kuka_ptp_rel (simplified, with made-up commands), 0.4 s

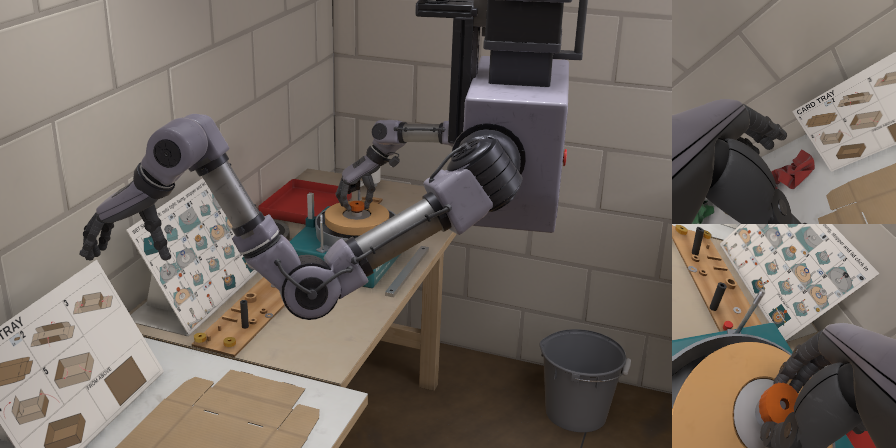R joints 0 58 77 82 -54 -41, 438 -606 170, -1 0 -100, 93 36 -2, 34, tips 15 22 124, 23 70 125, 5 71 125, -11 40 59, -27 38 55. L joints 54 27 96 28 -112 3, 593 425 527, 0 0 -100, -100 0 0, 96, tips 15 12 123, 26 -105 124, 5 -106 125, -16 -106 122, -40 -102 103. Torso joints 663. Base. Camera -54 1637 1202, 22 -88 -43, -97 -23 -1

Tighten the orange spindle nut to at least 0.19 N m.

R: PTP_REL {A1 -7.73, A2 -4.59, A3 11.11, A4 -41.10, A5 4.75, A6 60.77}
R: GRIP(19.1)
R: SET_thumb({thumb_x -0.8, thumb_y -5.1, thumb_z 2.2})
R: SET_index({index_x 0.9, index_y 2.4, index_z 1.0})
R: SET_middle({middle_x 0.0, middle_y 1.8, middle_z 1.0})
R: SET_ring({ring_x -0.1, ring_y 0.8, ring_z -1.6})
R: SET_little({little_x -0.1, little_y 1.2, little_z -3.0})
L: PTP_REL {A1 0.06, A2 -0.02, A3 -0.07, A4 -0.03, A5 0.02, A6 -0.04}
